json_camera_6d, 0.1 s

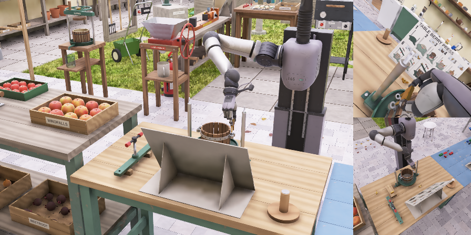R 246 18 1828, 18 93 32, -44 37 -82, 17, tips 12 19 104, 13 60 105, 5 38 53, -8 36 47. Base. Camera 938, -2 -92 -40
{"arm": {"position": [0.246, 0.018, 1.828], "rotation": [0.882, -0.006, -0.471, -0.436, 0.368, -0.821], "gripper": 0.017, "thumb": [0.012, 0.019, 0.104], "index": [0.013, 0.060, 0.105], "middle": [0.005, 0.038, 0.053], "ring": [-0.008, 0.036, 0.047]}, "base": [0.000, 0.000, 0.000]}

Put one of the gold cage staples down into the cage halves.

{"arm": {"position": [0.247, 0.018, 1.828], "rotation": [0.884, 0.004, -0.467, -0.436, 0.365, -0.823], "gripper": 0.002, "thumb": [0.015, 0.039, 0.099], "index": [0.015, 0.040, 0.099], "middle": [0.005, 0.038, 0.053], "ring": [-0.008, 0.036, 0.047]}, "base": [0.000, 0.000, 0.000]}
